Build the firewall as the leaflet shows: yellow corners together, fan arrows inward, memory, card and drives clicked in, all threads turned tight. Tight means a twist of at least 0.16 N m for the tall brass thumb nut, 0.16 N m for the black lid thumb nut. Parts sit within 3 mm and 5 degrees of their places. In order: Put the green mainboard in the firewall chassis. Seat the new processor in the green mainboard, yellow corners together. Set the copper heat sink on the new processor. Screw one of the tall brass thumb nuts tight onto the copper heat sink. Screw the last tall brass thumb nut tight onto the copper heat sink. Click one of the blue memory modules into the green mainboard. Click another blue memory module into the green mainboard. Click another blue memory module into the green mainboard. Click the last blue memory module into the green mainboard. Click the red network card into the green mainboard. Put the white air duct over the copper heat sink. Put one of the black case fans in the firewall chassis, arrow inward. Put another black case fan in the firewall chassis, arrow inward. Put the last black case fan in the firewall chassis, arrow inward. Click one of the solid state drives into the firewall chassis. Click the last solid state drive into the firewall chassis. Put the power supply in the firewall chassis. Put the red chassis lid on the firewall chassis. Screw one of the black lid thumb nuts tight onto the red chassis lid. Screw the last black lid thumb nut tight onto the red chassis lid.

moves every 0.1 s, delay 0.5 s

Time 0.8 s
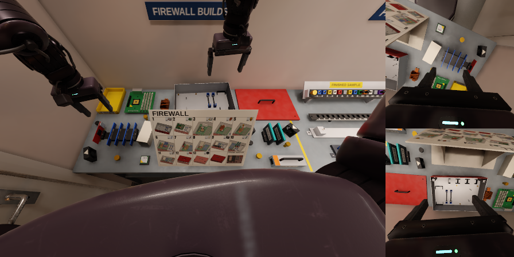C561 R531586357500600500401500483110e579502299 L411602319501600500405500468066e385513252

L501499499
hold
hold
hold
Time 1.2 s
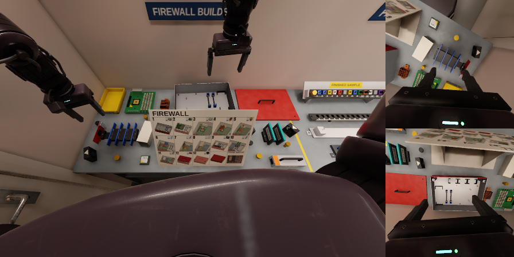C561 R531586357500600500401500483110e579503299 L404606319500600500407500463066e382516250

hold
L502498498
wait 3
B500501497
L501499499 B498504489
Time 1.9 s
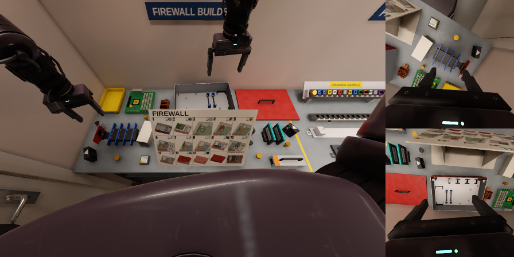C561 R531586357500600500401500483110e578503299 L404606319500600500407500462066e382516250

B496507478
B495511466
B494514456
B493517448
B492519440
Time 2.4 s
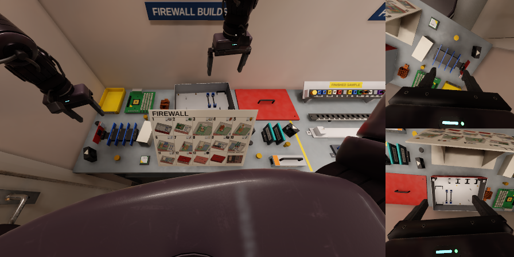C561 R531586357500600500401500483110e579503298 L404606318500600500407500462066e382516250

B491522433
B491524428
B490525425
B490525423
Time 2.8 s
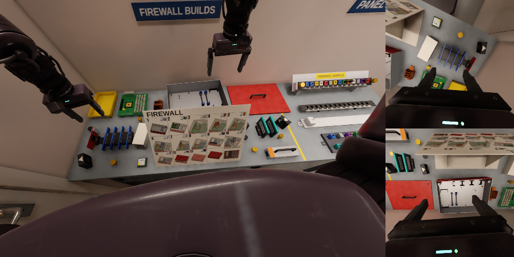C561 R531586357500600500401500483110e579502296 L404606318500600500407500462066e381516252

B490525423
B490524424
B491523427
B491522431
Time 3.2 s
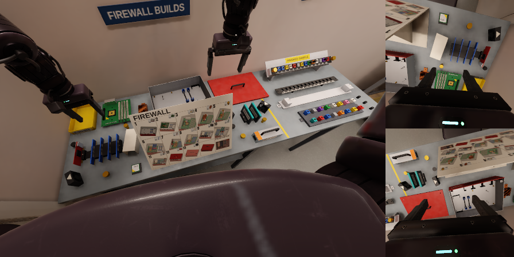C561 R531586357500600500401500483110e579503295 L404606318500600500407500462066e381516253

B492521437
B492518445
B494515454
B495512463
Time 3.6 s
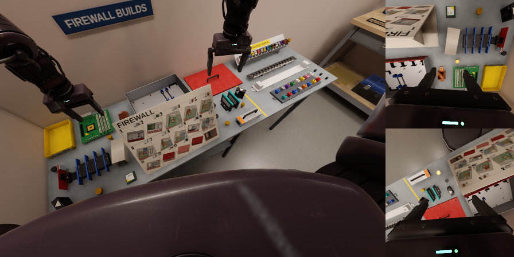C561 R531586357500600500401500483110e580503296 L404606318500600500407500462066e382516253

B496508473
B497505484
hold
hold
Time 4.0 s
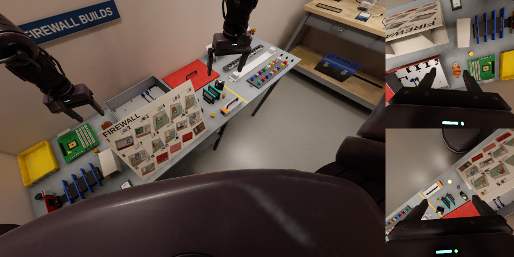C561 R531586357500600500401500483110e579503297 L404606318500600500407500462066e382516252

hold
hold
hold
L492504498500498500500e497508502
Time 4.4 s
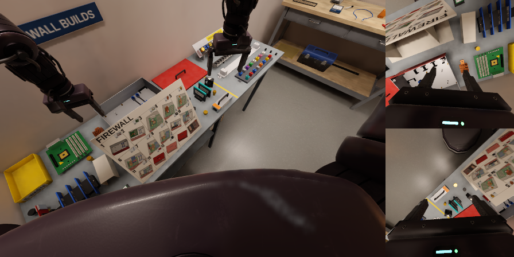C561 R531586357500600500401500483110e579503299 L404606319500600500407500462066e382516250

L480510497500496500500e492516498
L468517495500493500500e491517496
L459522495500491500500e490519494
L456524495500490500500e490522495
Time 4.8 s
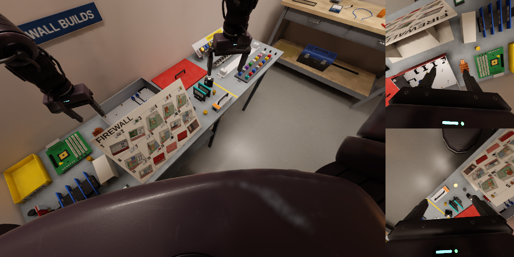C561 R531586357500600500401500483110e578503299 L404606318500600500407500462066e382516250

L456524495500490500500e492521496
L457523495501491501500e494520498
L457523495501491501500e495521500
L457523494500490501500e497519504
